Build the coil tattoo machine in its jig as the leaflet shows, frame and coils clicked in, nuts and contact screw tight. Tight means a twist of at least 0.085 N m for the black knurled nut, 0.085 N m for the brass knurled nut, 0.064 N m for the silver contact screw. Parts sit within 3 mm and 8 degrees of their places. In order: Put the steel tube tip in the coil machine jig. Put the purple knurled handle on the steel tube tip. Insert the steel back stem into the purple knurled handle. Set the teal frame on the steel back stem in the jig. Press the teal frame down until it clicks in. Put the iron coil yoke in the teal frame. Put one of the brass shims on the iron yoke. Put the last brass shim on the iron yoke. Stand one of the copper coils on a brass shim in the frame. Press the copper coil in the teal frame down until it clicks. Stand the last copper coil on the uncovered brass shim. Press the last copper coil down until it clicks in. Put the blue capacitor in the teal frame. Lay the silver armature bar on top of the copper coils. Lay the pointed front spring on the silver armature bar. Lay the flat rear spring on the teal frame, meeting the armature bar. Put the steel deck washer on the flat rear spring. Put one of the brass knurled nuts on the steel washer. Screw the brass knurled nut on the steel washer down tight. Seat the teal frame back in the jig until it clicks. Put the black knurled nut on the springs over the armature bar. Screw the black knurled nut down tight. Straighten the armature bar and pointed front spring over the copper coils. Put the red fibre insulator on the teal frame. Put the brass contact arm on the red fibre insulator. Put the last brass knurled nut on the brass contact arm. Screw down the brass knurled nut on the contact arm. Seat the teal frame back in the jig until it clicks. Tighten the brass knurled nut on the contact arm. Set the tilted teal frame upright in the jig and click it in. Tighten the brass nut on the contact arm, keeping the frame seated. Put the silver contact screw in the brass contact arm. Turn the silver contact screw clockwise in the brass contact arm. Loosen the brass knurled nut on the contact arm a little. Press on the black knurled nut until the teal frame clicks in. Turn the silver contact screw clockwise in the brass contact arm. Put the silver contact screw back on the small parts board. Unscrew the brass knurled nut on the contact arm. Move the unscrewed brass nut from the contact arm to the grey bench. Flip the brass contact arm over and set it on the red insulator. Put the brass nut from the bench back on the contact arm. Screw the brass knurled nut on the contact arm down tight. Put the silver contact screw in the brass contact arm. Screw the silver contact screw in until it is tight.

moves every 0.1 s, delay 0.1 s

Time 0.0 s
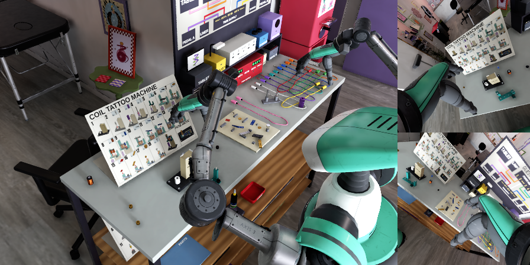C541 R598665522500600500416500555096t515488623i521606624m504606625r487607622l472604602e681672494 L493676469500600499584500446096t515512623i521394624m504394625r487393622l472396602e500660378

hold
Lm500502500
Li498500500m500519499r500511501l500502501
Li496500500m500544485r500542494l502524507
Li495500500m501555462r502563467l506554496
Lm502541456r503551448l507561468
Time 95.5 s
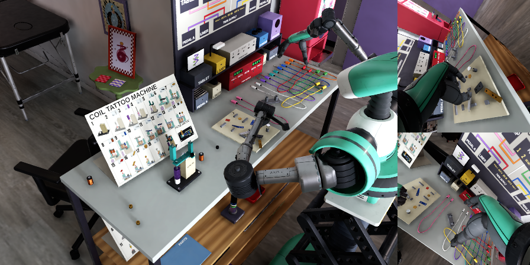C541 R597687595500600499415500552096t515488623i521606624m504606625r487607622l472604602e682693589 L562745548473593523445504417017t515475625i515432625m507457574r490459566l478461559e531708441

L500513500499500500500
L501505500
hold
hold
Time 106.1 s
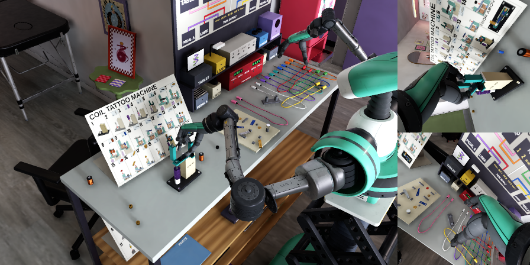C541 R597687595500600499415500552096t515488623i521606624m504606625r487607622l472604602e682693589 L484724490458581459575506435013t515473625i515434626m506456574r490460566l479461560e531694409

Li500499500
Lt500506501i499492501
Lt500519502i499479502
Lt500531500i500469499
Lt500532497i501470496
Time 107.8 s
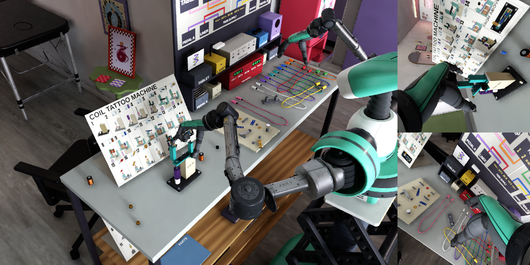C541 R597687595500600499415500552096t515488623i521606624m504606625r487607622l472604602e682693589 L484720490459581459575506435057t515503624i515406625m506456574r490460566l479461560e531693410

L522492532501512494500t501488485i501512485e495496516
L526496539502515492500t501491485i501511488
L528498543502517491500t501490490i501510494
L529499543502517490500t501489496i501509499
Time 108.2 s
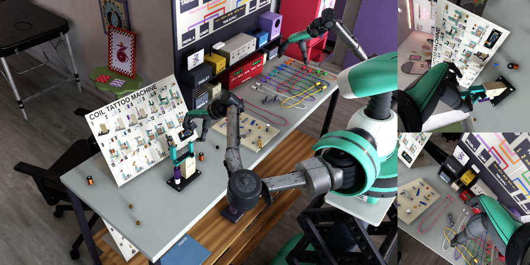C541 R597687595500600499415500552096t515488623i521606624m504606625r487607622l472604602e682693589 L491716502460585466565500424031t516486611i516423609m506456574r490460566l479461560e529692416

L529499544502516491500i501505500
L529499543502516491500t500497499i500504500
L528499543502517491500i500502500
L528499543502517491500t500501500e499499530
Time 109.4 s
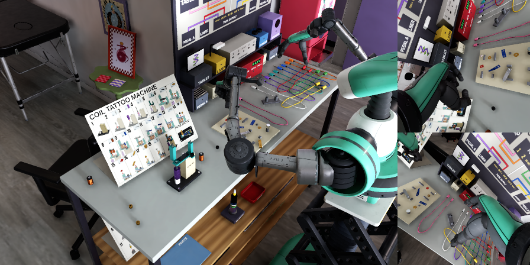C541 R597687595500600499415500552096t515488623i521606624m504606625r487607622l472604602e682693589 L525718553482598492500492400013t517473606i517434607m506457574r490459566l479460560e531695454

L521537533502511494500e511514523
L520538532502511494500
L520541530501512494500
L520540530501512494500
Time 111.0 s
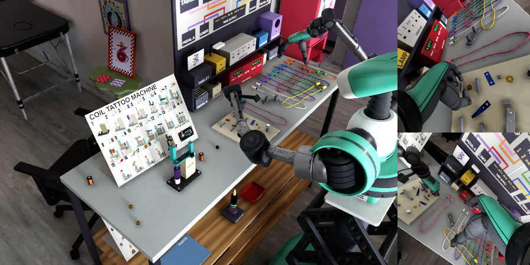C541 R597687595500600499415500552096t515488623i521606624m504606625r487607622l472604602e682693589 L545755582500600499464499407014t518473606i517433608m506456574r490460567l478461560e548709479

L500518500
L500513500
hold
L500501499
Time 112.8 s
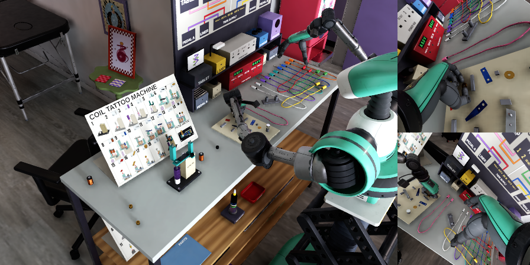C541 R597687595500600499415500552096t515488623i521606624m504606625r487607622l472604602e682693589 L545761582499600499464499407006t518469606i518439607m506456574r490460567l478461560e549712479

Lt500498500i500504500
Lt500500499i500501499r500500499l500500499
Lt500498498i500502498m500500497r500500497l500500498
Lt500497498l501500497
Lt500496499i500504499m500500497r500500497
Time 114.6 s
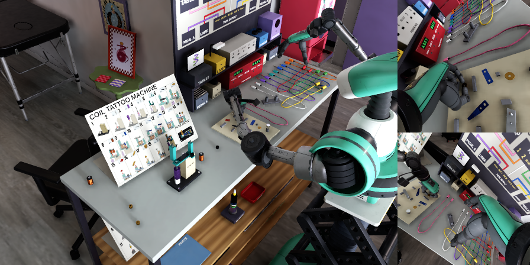C541 R597687595500600499415500552096t515488623i521606624m504606625r487607622l472604602e682693589 L544758582499600499464499407004t518467607i519441608m507456565r490458557l478458552e549711479

L500485499
L500491500
hold
hold
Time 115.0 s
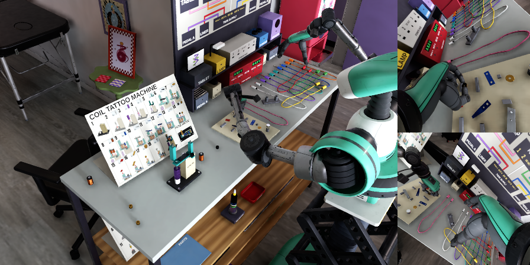C541 R597687595500600499415500552096t515488623i521606624m504606625r487607622l472604602e682693589 L544754582499600499464499407004t518467607i519441608m507456565r490458557l478458552e548709479

hold
L496491494500496500500
L492481487500491500500
L488470481501487500500
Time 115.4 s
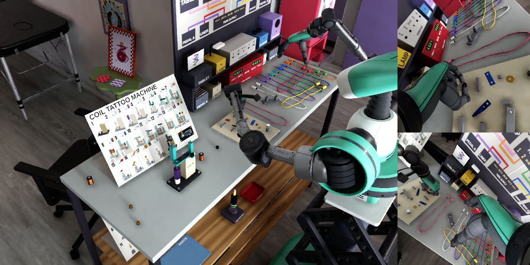C541 R597687595500600499415500552096t515488623i521606624m504606625r487607622l472604602e682693589 L544752581499600499467499406004t518467607i519441608m507456565r490458557l478458552e547709478

L486465477501484499500
L484461475501482499500
L483459474500481499500e481486473
L483458474500481499500e483483475
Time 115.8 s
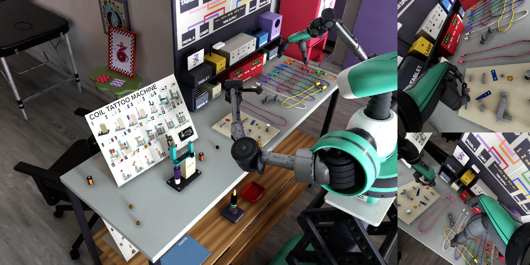C541 R597687595500600499415500552096t515488623i521606624m504606625r487607622l472604602e682693589 L538738572500600501489501401004t518467607i519441608m507456565r490458557l478458552e539707467

L483458474500481499500
L483459474501481500500
L483459473500481500500
L481461470500481499500
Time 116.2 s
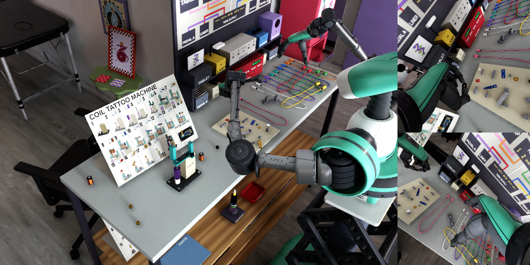C541 R597687595500600499415500552096t515488623i521606624m504606625r487607622l472604602e682694589 L530719560500600502520502402004t518467607i519441608m507456565r490458557l478458552e532699456

L480466468500481499500
L481478471501481499500
L484488475500481499500
L485496478500481499500
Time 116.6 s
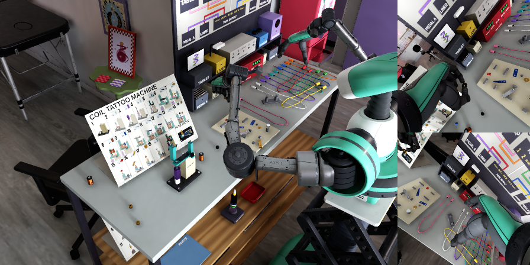C541 R597687595500600499415500552096t515488623i521606624m504606625r487607622l472604602e682694589 L523709550500600504542503409004t518467607i519441608m507456565r490458557l478458552e529696449

L485497478500481500500e497495483
L485500476500481500500
L484499474500481500500
L483501473500481499500
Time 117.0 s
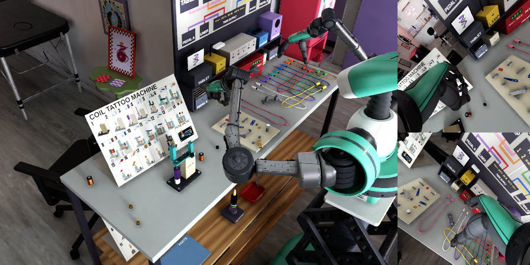C541 R597687595500600499415500552096t515488623i521606624m504606625r487607622l472604602e682693589 L516709539499600505567504426004t518467607i519441608m507456565r490458557l478458552e528694440

L483500473501481499500
L483500473501481499500
L483500473500481500500
L483500474500481500500
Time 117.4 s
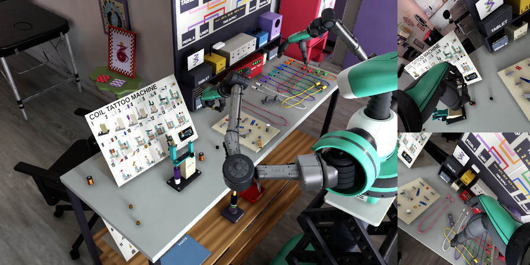C541 R597687595500600499415500552096t515488623i521606624m504606625r487607622l472604602e682693589 L510709530499600506583504444004t518467607i519441608m507456565r490458557l478458552e528695435

L483500474500481500500
L483500473500481499500
L483500473500480499500e500496488
L483500474500480499500
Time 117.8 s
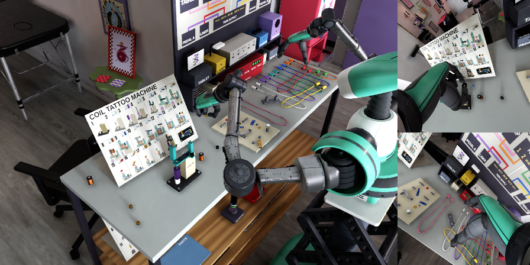C541 R597687595500600499415500552096t515488623i521606624m504606625r487607622l472604602e682693589 L503709519498600506595504468004t518467607i519441608m507456565r490458557l478458552e528695430

L483499474501481500500
L483500474501481500500
L483500473500481499500
L483500473500481499500
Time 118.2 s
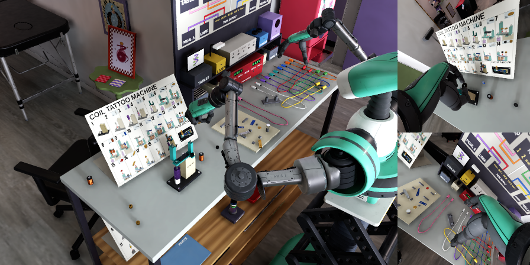C541 R597687595500600499415500552096t515488623i521606624m504606625r487607622l472604602e682694589 L495709507497600507600503498004t518467607i519441608m507456565r490458557l478458552e528694424

L483500473500481500500
L483500474500481500500
L484500475501481499500
L486499478501481499500e500495498
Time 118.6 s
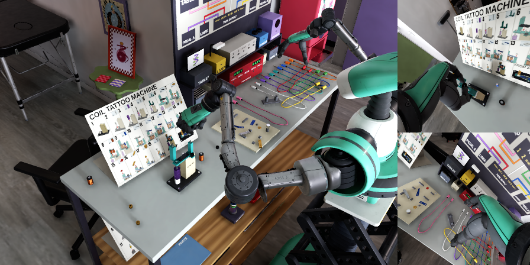C541 R597687595500600499415500552096t515488623i521606624m504606625r487607622l472604602e682694589 L489709498496600507598503521004t518467607i519441608m507456565r490458557l478458552e528694422

L488501481500481500500e500495499
L488504482500483500500e500496498
L488512482500486500500e501499494
L490526484500492500500
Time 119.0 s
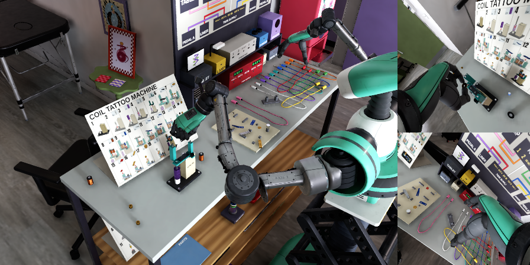C541 R597687595500600499415500552096t515488623i521606624m504606625r487607622l472604602e682693589 L484710490495600507589502545004t518467607i519441608m507456565r490458557l478458552e528692421

L494539489500497500500
L497542494
L499533498
L500519500r500499500
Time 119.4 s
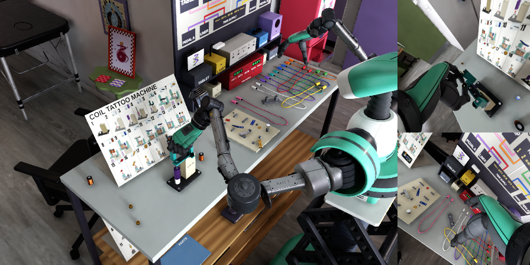C541 R597687595500600499415500552096t515488623i521606624m504606625r487607622l472604602e682693589 L481726486494600506587502549004t518467607i519441608m507456565r490458557l478458552e530697415

Lt500499499i500502499m500500501r500499501l501501501
Lm500500502r500500502l501501502
hold
Lm500500502r500501502
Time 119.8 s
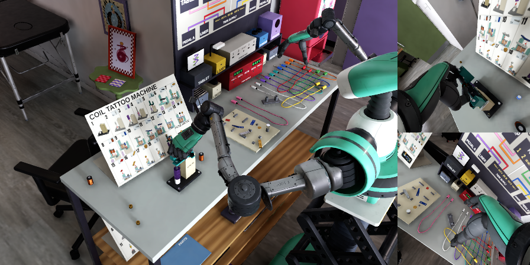C541 R597687595500600499415500552096t515488623i521606624m504606625r487607622l472604602e682693589 L481727486494600506587502549004t518468607i518440608m507456566r490458559l479459553e530697415

L500500501
L500501501499500500500
L500502501
L500503501
L500503501
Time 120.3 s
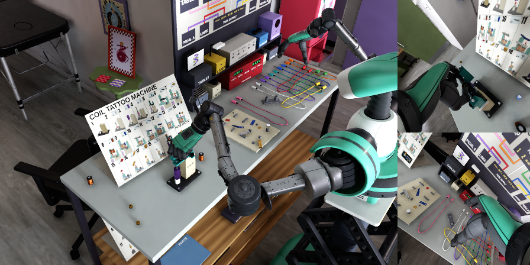C541 R597687595500600499415500552096t515488623i521606624m504606625r487607622l472604602e682693589 L481728486494600506587502549004t518467607i518440608m507456568r490459560l479459554e530698416

hold
hold
hold
L500501500t500497498i501504499
L499504500m500500499r500499499
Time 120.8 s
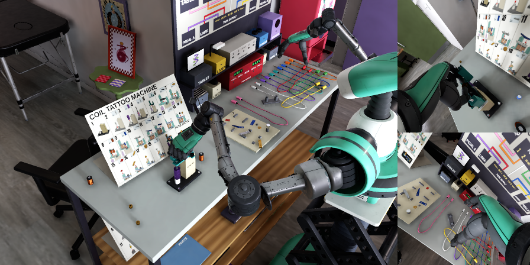C541 R597687595500600499415500552096t515488623i521606624m504606625r487607622l472604602e682693589 L481729486494600506587502549004t518467606i518440608m507456568r490459560l479459554e530698416

L499506500499501500500i501505498m500500498r500499498l500500499
L499507500t500497498
L500505501m500499498
Lr500500499l500499499
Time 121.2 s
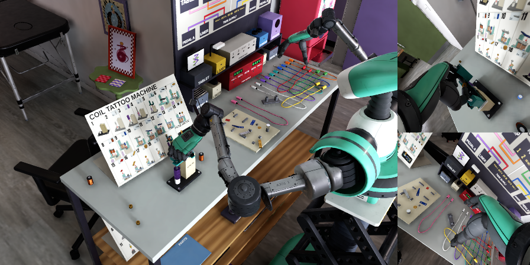C541 R597687595500600499415500552096t515488623i521606624m504606625r487607622l472604602e682693589 L481730486494600505587503549004t518467606i518440608m507456566r490458559l479459553e530698415

hold
hold
Lt499498499i500503499
Lt500501500i500501500l500501500
Li500499500
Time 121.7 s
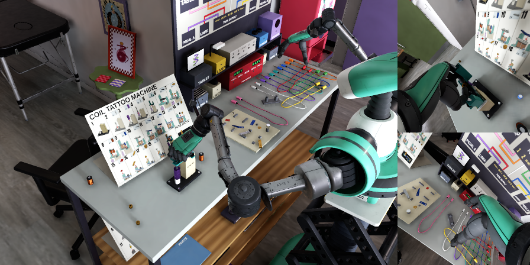C541 R597687595500600499415500552096t515488623i521606624m504606625r487607622l472604602e682693589 L481731486494600505587503549005t518467606i518440608m507455565r490458558l478459552e530699415

Lt500502500i500498500
Lt500502500i500497500
Lt500501500
L500498500
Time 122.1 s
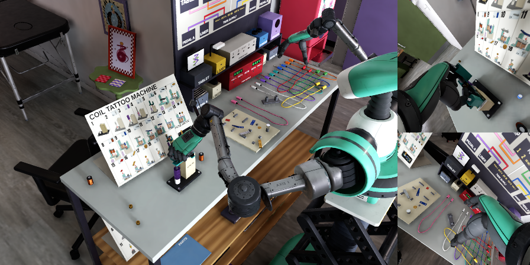C541 R597687595500600499415500552096t515488623i521606624m504606625r487607622l472604602e682693589 L481731486494600505587503549008t518469606i518438608m507455565r490458558l478459552e530699415

L500494500i500499500
L499489500
L499485500
L500487500
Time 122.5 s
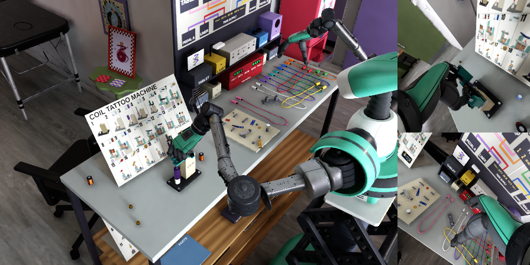C541 R597687595500600499415500552096t515488623i521606624m504606625r487607622l472604602e682693589 L481728486494600505587503549008t518469606i518437608m507455565r490458558l478459552e530698416

L500492500
hold
hold
L500500500
L500498500t500503500i500498499
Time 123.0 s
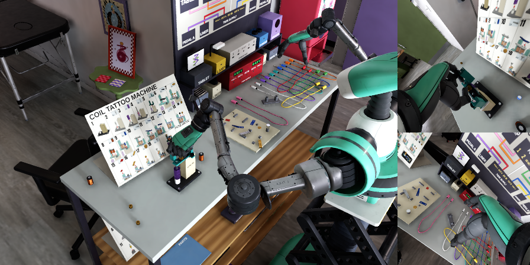C541 R597687595500600499415500552096t515488623i521606624m504606625r487607622l472604602e682693589 L481726486494600505587503549008t518469606i518437608m507455565r490458558l478459552e530697416

L500488500t500504500i500495499m500501504r500501504l501501502
L501475501i499494499m500500506l501502503
L506464506t499502500m500500506l501501505e496486511
L512462511500502500500m500501505r500500502e496480511
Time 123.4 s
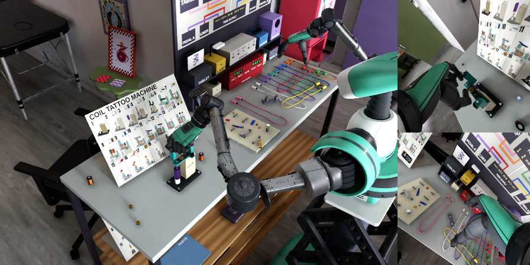C541 R597687595500600499415500552096t515488623i521606624m504606625r487607622l472604602e682693589 L481719486494600505587503549014t518473606i517432607m507456569r490459561l479461555e529696417

L513474512499508500500i500501500m500501504r500500502l500500503e498482504
L512489511499515499500r500500502
L514498512499519499500r500500502l500500502
L518499516499520500500r500500502
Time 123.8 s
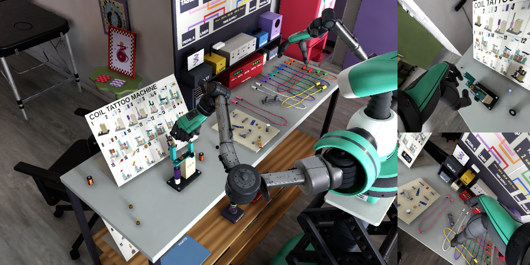C541 R597687595500600499415500552096t515488623i521606624m504606625r487607622l472604602e683693589 L487711492496600505594503533015t517474606i517432607m507457574r490459564l479461559e529690418

L521500520499520500500
L522500522499520499500r500501501
L522500522499520499500
L522500521499520500500
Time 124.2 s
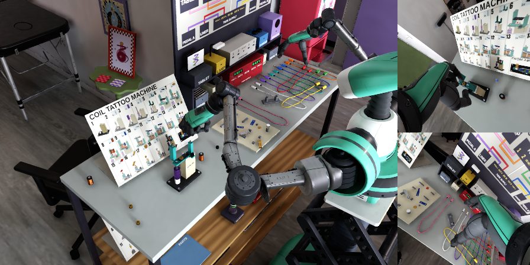C541 R597687595500600499415500552096t515488623i521606624m504606625r487607622l472604602e683693589 L495711499497600504600502509014t517474606i517432607m507457574r490460566l479461560e529690418

L522500520499520500500
L522499520499519500500
L522499521499519499500e499498505
L523500521499520500500
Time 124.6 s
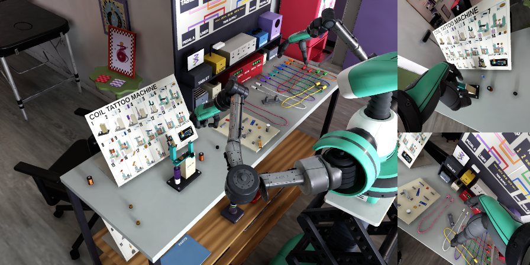C541 R597687595500600499415500552096t515488623i521606624m504606625r487607622l472604602e682693589 L503711507498600503598502482014t517474606i517432607m507457574r490460566l479461560e528691420

L522500521499520500500
L522500520499520500500
L522499521499519499500
L523500521499519499500
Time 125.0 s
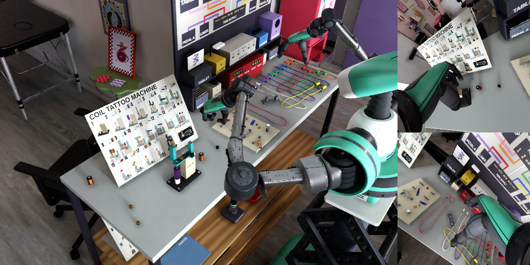C541 R597687595500600499415500552096t515488623i521606624m504606625r487607622l472604602e683693589 L512711516499600501589501455014t517474606i517432607m507457574r490460566l479461560e528691423

L522500521499519499500
L522500521499520500500
L522499521499520500500
L522500520500520500500e499499511
